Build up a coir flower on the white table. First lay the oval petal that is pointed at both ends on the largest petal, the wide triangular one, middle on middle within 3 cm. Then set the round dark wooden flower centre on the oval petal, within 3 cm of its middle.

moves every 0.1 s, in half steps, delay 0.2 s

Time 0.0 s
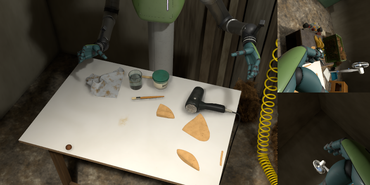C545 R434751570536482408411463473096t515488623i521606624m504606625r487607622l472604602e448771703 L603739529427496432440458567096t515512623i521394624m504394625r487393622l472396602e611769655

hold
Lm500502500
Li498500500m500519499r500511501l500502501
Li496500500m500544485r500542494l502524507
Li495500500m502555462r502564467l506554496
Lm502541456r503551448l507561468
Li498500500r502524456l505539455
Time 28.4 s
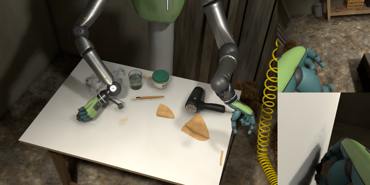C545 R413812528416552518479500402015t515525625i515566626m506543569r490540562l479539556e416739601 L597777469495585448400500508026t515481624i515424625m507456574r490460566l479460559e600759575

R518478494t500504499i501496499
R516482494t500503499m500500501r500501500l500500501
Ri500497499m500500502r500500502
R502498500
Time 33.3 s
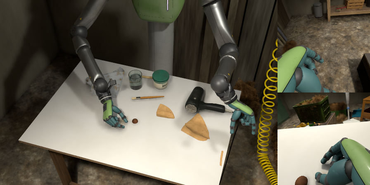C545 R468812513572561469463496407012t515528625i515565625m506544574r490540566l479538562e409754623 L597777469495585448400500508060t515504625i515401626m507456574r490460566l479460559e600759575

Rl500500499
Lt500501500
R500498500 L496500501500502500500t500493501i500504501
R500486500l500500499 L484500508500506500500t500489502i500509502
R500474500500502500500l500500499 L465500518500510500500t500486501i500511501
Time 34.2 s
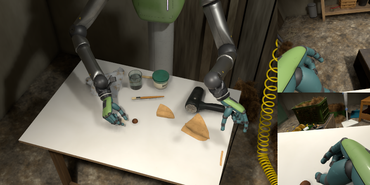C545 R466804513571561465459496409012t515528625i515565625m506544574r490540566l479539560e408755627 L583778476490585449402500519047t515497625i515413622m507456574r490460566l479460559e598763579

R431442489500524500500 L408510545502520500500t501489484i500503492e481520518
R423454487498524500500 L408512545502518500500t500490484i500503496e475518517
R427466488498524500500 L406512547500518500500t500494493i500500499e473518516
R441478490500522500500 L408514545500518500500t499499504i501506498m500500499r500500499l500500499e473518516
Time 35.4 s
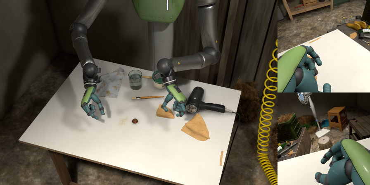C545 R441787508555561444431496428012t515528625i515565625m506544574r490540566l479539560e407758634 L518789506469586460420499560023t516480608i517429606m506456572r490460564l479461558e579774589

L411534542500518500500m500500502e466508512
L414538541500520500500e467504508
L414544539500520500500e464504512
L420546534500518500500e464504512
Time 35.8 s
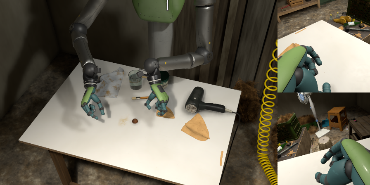C545 R441787508555561444431496428012t515528625i515565625m506544574r490540566l479539560e407758634 L500796514464586464428499570027t516482607i516424607m506457574r490460566l479461559e570776592

L430548524502518500500e471502507
L447546514502518500500
L468536504500516502500
L485524501500512502500
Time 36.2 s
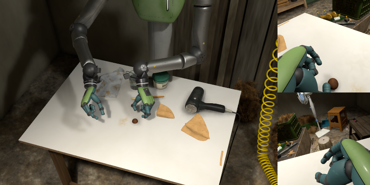C545 R441787508555561444431496428012t515528625i515565625m506544574r490540566l479539560e407758634 L485807520460586470438499579027t516482607i516424607m506457574r490460566l479461559e563776594

L496512499
hold
hold
hold
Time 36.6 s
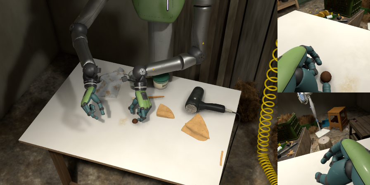C545 R441787508555561444431496428012t515528625i515565625m506544574r490540566l479539560e407758634 L483810520457586472443498582027t516482607i516424607m506457574r490460566l479461559e564776594

hold
L499510498
L497522495
L496526493
L497526495
L497522495
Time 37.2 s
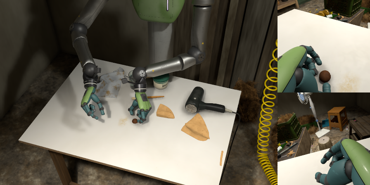C545 R441787508555561444431496428012t515528625i515565625m506544574r490540566l479539560e407758634 L482814519458586472443498582027t516482607i516424607m506457574r490460566l479461559e563776594

L499518498
L498512500
L500508502
hold
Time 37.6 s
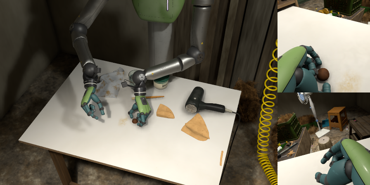C545 R441787508555561444431496428012t515528625i515565625m506544574r490540566l479539560e407758634 L482818518457586472442499582027t516482606i516424607m506457574r490460566l479461559e562776594

hold
Lt500495500i500505501
Lt501489500i501511501
Lt501489500i501511501
Lt501492500i500505500
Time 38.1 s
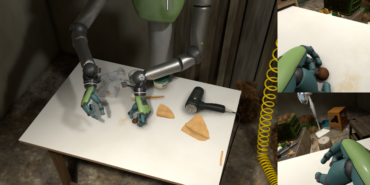C545 R441787508555561444431496428012t515528625i515565625m506544574r490540566l479539560e407758634 L482818518457586472443499582021t517478606i517428607m506457574r490460566l479461559e562776594

Lt500498500
Lt499506499i500502499m500500499
Lt499504499i501505498m500500497r500500497l500499498
Lt499501499i501506498l501500497
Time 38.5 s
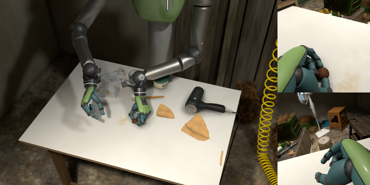C545 R441787508555561444431496428012t515528625i515565625m506544574r490540566l479539560e407758634 L482818518457586472443499582014t517473606i517433607m506457574r490460566l479461559e562776594

L500500500m500500497r500500497l501500497
L500494500t500495499i501506499m500500497r500500497l501500497
L504484499t500496499i501505499m500500497r500500497e506496491
L509472496t500498500i500503500m500500497r500500497l500500498
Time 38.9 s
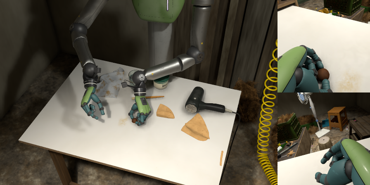C545 R441787508555561444431496428012t515528625i515565625m506544574r490540566l479539560e407758634 L482818518457586472443498582014t517475606i518436607m506456570r490460562l479461556e562776594

L518466494t499500499m500500497l500499498
L528466495m500499498r500499499l500499499
L526476496
L511490497t500499499l500499500
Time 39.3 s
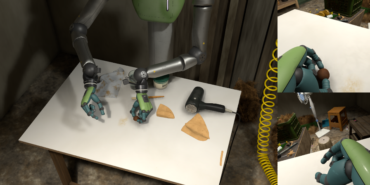C545 R441787508555561444431496428012t515528625i515565625m506544574r490540566l479539560e407758634 L486810517457586472442499582014t517475606i518436608m506456566r491459559l479460553e566776593

hold
hold
hold
L514498495
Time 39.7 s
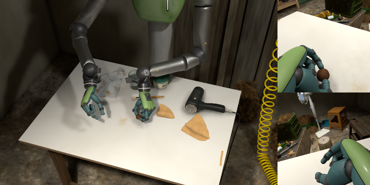C545 R441787508555561444431496428012t515528625i515565625m506544574r490540566l479539560e407758634 L487809517458586472442498582014t517475606i518436608m506456566r491459559l479459553e567776593

L532498487
L561496478500502500500e555496493
L588494470e579492491
L601494467500504500500e588488495
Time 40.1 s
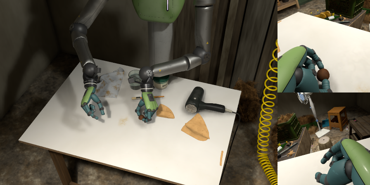C545 R441787508555561444431496428012t515528625i515565625m506544574r490540566l479539560e407758634 L494809515457586472443499582014t517475606i518436608m506456566r491459559l479459553e574776592

L600494469e587486499
L604494470500502500500e586482501
L601496475500502500500e583478504
L603496476500502498500e585472505
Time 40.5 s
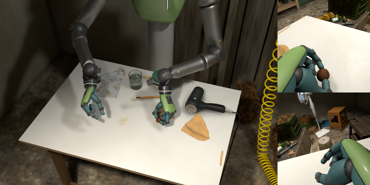C545 R441787508555561444431496428012t515528625i515565625m506544574r490540566l479539560e407758634 L517807508457586473445499583014t517475606i518436608m506456566r491459559l479459553e593773592

L602498478500502500500e582468508
L602502478500504500500e582464512
L599508481e575464512
L591516483500502500500
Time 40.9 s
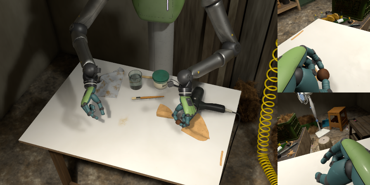C545 R441787508555561444431496428012t515528625i515565625m506544574r490540566l479539560e407758634 L539807504456586474447499585014t517475606i518436608m506456566r491459559l479459553e611766594

L573526489500502500500
L545536493
L521540497500502500500
L506530499
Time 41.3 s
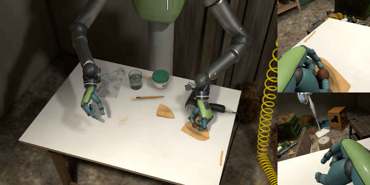C545 R441787508555561444431496428012t515528625i515565625m506544574r490540566l479539560e407758634 L556812502456586474448499585014t517475606i518436608m506456566r491459559l479459553e621761598

L502518500
L500510500
hold
hold
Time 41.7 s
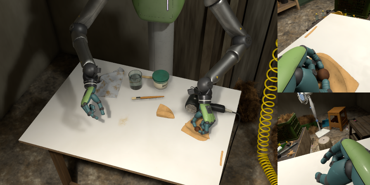C545 R441787508555561444431496428012t515528625i515565625m506544574r490540566l479539560e407758634 L557817502456586475449499586014t517475606i518436608m506456566r491459559l479459553e620762599

Lt500499500m500501501r499500501l500500501
Lt500501500i500498500m500501504r500500502
Lt499504500i499492500m500500506r500501504l500500503
Lt499505500i499490500m500500506r500501505l501502505
Li499491500m500500505r500500505
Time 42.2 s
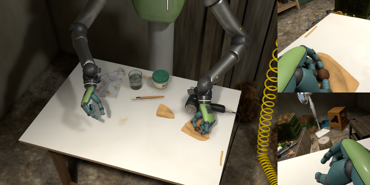C545 R441787508555561444431496428012t515528625i515565625m506544574r490540566l479539560e407758634 L557817502456586475449499586016t517476606i517434607m506457570r490459561l478459555e620762599

Lt500503500i499493500r500500502l500501503
Lm500500501r500500501
hold
L500500500t500499500i500501500
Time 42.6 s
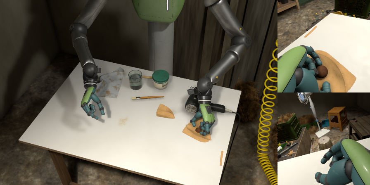C545 R441787508555561444431496428012t515528625i515565625m506544574r490540566l479539560e407758634 L556817502456586475449499586025t517481606i516424607m506457574r490460566l479461559e620762599

L500496500t500496500i501505500m500500498r500500498l500500498
L500488502t500493499i501508499m500500497r500500497l501500497
L500480502m500500497
L498470501500498500500t500503501i500498501m500500502r500500502l500500502e510490492
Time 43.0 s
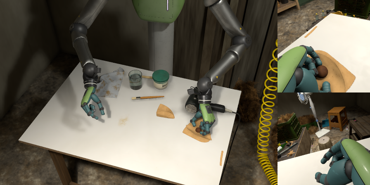C545 R441787508555561444431496428012t515528625i515565625m506544574r490540566l479539560e407758634 L556816502456586475449499586020t517478606i517428607m506456573r490460564l479461558e621761599

L495456503500496500500t500505501i499495501r500500502l500500502
L485442513500494500500
L466430529500490500500r500500501l500500501
L449424539500488500500
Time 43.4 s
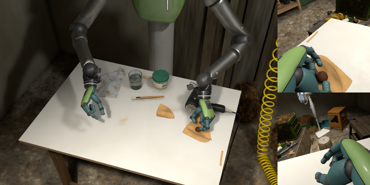C545 R441787508555561444431496428012t515528625i515565625m506544574r490540566l479539560e407758634 L554804504457586473445499584024t517480606i516426607m506456575r490460565l479461559e622760598

L441432547500490500500e466518487
L436440550500490500500e458522486
L441452545500488500500
L452466537502490500500
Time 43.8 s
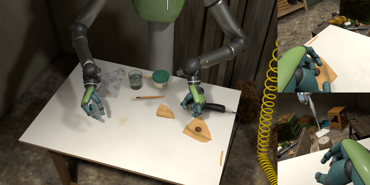C545 R441787508555561444431496428012t515528625i515565625m506544574r490540566l479539560e407758634 L542791512459586469439499579024t517480606i516426607m506456575r490460566l478461560e616764596

L468478523502494500500
L483488512500496500500
hold
hold
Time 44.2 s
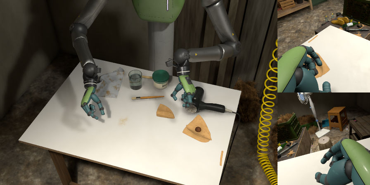C545 R441787508555561444431496428012t515528625i515565625m506544574r490540566l479539560e407758634 L535785518461586467434499575024t517480606i516426607m506456575r490460566l478461560e607768595

hold
hold
hold
hold
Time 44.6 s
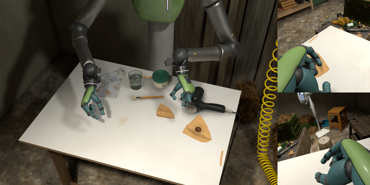C545 R441787508555561444431496428012t515528625i515565625m506544574r490540566l479539560e407758634 L534785518461586467434499575024t517480606i516426607m506456575r490460566l478461560e607768595

hold
hold
hold
hold
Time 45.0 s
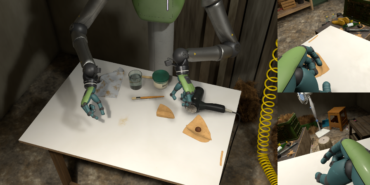C545 R441787508555561444431496428012t515528625i515565625m506544574r490540566l479539560e407758634 L534785518461586467434499575024t517480606i516426607m506456575r490460566l478461560e607768595

done
